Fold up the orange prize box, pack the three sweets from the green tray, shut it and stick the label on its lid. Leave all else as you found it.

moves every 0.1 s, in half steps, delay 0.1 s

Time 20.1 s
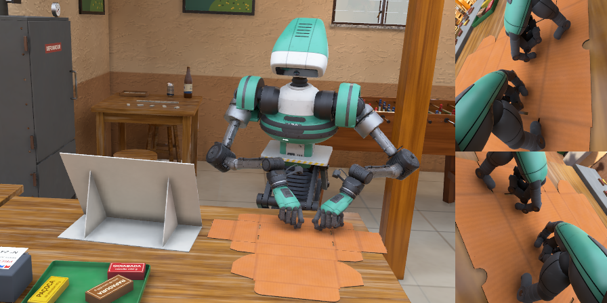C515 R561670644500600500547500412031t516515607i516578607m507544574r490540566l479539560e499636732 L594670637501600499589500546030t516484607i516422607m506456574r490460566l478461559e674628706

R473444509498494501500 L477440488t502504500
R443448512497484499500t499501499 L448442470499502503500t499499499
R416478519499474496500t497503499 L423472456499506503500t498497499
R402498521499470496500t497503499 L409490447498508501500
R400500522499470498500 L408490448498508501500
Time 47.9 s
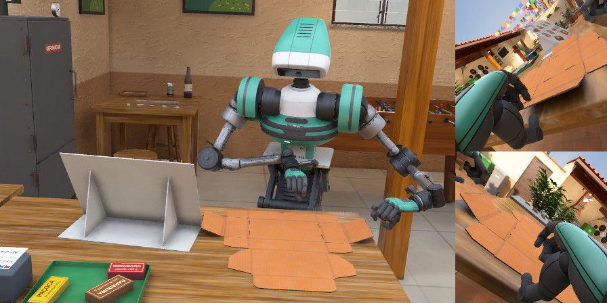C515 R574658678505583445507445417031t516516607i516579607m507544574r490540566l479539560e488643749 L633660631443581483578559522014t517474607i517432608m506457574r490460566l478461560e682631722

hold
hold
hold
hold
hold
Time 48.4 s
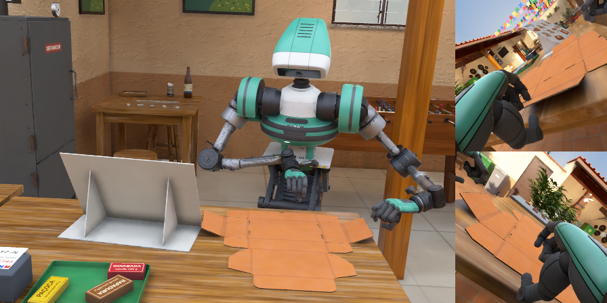C515 R574659677505584445507445417031t516516607i516579607m507544574r490540566l479539560e488643749 L633660630443581484578559522014t517474607i517432608m506457574r490460566l478461560e682631722

L482508501
L463514503
L457516502
L457516502t500497500i500503500
L459516502t500498499i500502499r500500499l500500499
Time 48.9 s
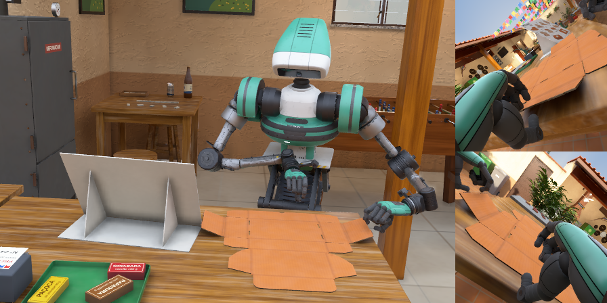C515 R574659677505584445507445417031t516516607i516579607m507544574r490540566l479539560e488643749 L626663630444581484578559522014t517473607i517432608m506457574r490460566l478461560e680633722

L463514501t501495498i501504498m500500498r500500498l501500498
L477508501t500500499i500501500m500500501r499500500l501500500
Lt500499499i500503499m500500499r500500499l501500500
Lt501496499i500504499m500500497r500500497l500500498
Lt502493498i501507497r500500497l501500497
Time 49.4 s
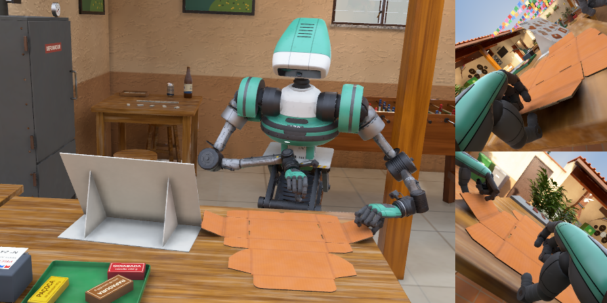C515 R575659677505584445507445417031t516516607i516579607m507544574r490540566l479539560e488643749 L620666630444581484578558522010t516471605i518436607m506457573r490460565l479461559e678635722

Lt502493498i501506498m500500497r500500497
Lt501495499i501505499m500500497r500500497l501499497
Lt500496500i500503500m500500497l500500498
L500500500i500503500m500500497r500500497l500500498
Lt501496498i501504499m500500497r500499497l500500498
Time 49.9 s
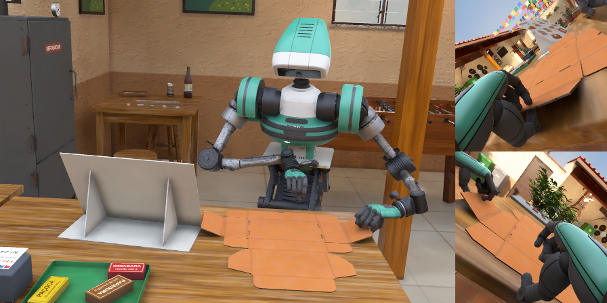C515 R574659677505584445507445417031t516516607i516579607m507544574r490540566l479539560e488643749 L620666630444581484578559522000t518464605i519442605m506457568r490460561l479461555e678635722

Lt501495498i501505499m500500497l500499498
Lt501494498i501506499m500500497r500499498l500499498
Lm500499498r500499498
Li501506498l500499499
Lt501493496m500499499r499499499l500499499
L504500501m500499499r499499499
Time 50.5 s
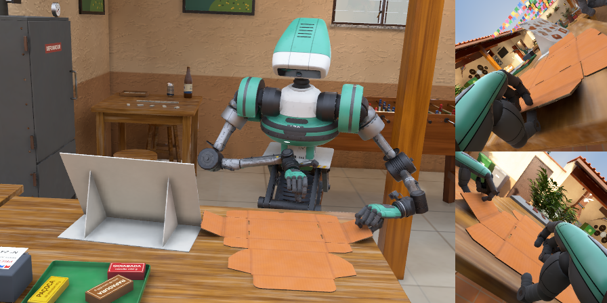C515 R574659677505584445507445417031t516516607i516579607m507544574r490540566l479539560e488643749 L620666630443581484578559522000t518464606i519443607m506456563r490459557l479459552e678635722

L519500501500502500500
L535500500500504500500
L544500500500506500500
L546500499502506499500
L544500500501506498500
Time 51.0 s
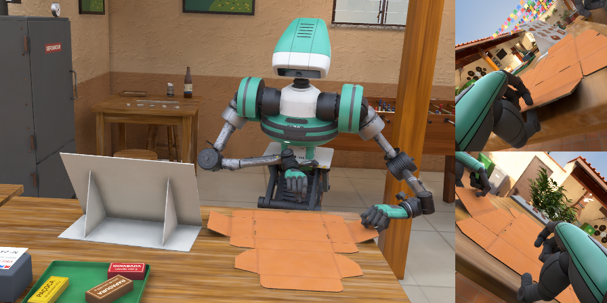C515 R574659677505584445507445417031t516516607i516579607m507544574r490540566l479539560e488643749 L626666630443580485578559520000t518463605i519443607m506455563r490458556l478459551e679634721

L544500500501506498500e514484485
L544500500500506500500e512484486
L541500498500506500500
L527498498
L508500500
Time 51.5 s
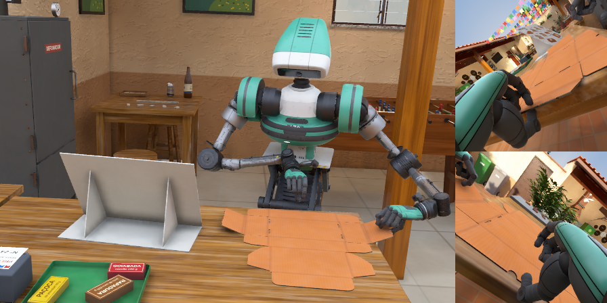C515 R574659677505584445507445417031t516516607i516579607m507544574r490540566l479539560e488643749 L638665630442580488579559516000t518463605i519443607m506455563r490458556l478459551e681631718

hold
hold
R495526491500496500500
R490550482500494500500 L498496501t500494498r500499500
R492538486 L494472502i500505498
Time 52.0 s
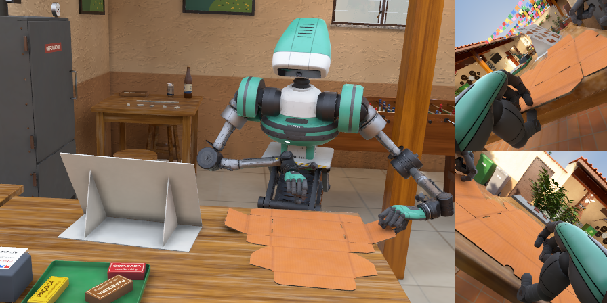C515 R574663676506584446509445417031t516516607i516579607m507544574r490540566l479539560e487643750 L639665630442581488579559516000t518463605i519444607m506455563r490458556l478459551e681630718

L490446501t500495498
R501500502 L488432501500498500500t501494497i501506497
L490430503500496500500
L490430503
R499500496 L490434501500498500500e518480503
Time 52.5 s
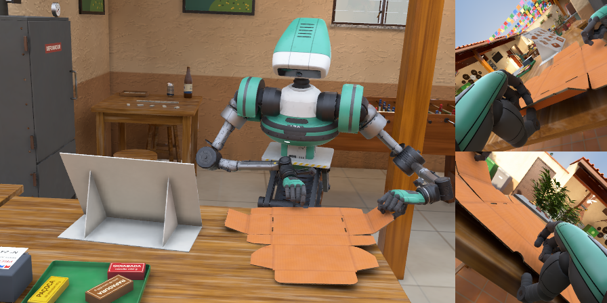C515 R573666675506584446509445417031t516516607i516579607m507544574r490540566l479539560e486642750 L636650631442581487579559517000t518462605i520445607m506455562r490457556l478459551e684628720

R498498480 L492460500
R497498463
R495500456e502494472
R495504454 L502504499
R497508468500500500500 L503524497
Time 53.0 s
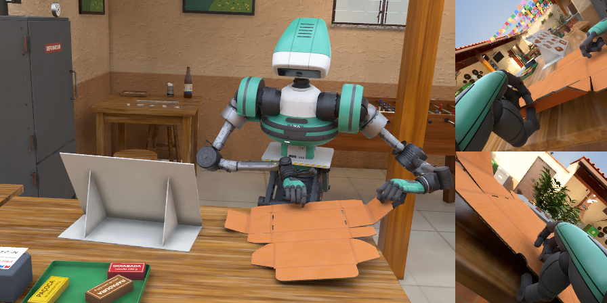C515 R573665668506584446509446417031t516515607i516579607m507544574r490540566l479539560e487642746 L635643631442581487579559517000t518461605i520445607m506455562r490457556l478459551e687625720

L508548498
L508558498
L508558498
L508558498
L508556498t500497499i500504498
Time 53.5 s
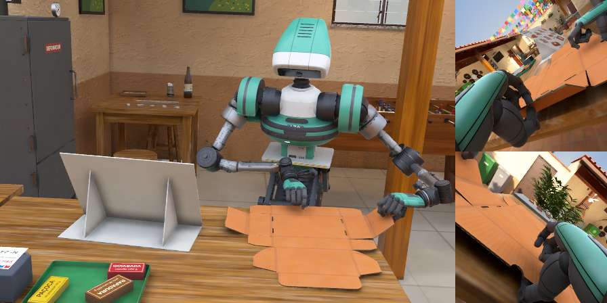C515 R572665665506584447509446416031t516515607i516579607m507544574r490540566l479539560e487641744 L637656630442581487579559517000t518461605i520445607m506455562r490457556l478459551e684629720

L504538499t500499500i500501500
L502518499t500500499i500499500
L500508500t500500499i500499500
Rt499500500 L502504499t500498499
L516496497t500499499
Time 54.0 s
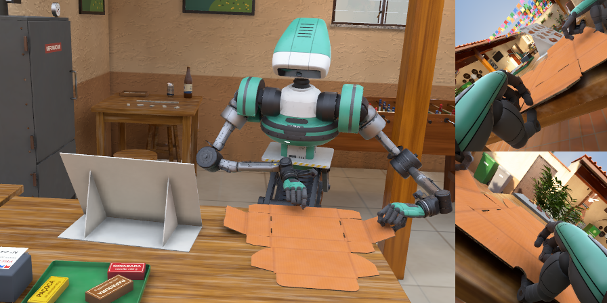C515 R572665665506584447509446416031t516515607i516579607m507544574r490540566l479539560e487641744 L638664630442581487579559517000t518464606i519444607m506455562r490457556l478459551e681631719

L530488495t500501499i500498500e513484494
R498506499 L534478496t500509500i499490500m500501504r500502502l500501502
L526470496t500505501i499494501m500501505r500502504l500501504
L508458498501500498500t500508501i499493501m500500506r500501504l500501503
L487450500501502496500t500504501i499497501m500500506r500500503l501502503
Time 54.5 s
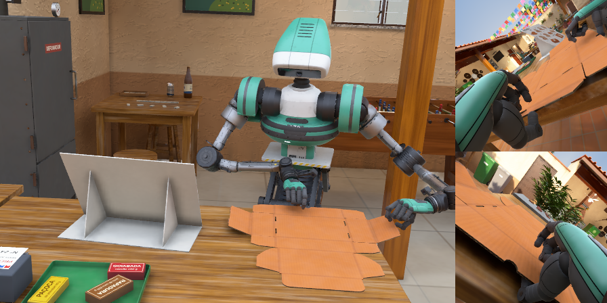C515 R573665665506584447509446416031t516515607i516579607m507544574r490540566l479539560e487641744 L645658630443581487579559518009t518470606i518436607m506456566r490459559l478460554e684628719

L455460503502504487500t499508500i498492500m500500505r500500502l501502503
L424480504503504476500t499502500i499498500m500501505r500500502
L407494505504506470500t499506501i499494500r500500502e517472480
Rt500501500 L403502504504506470500t500503500i500498500r500500502l501500502e517466466
L399504505503506468500t499506500i499494500r500500502e509468452
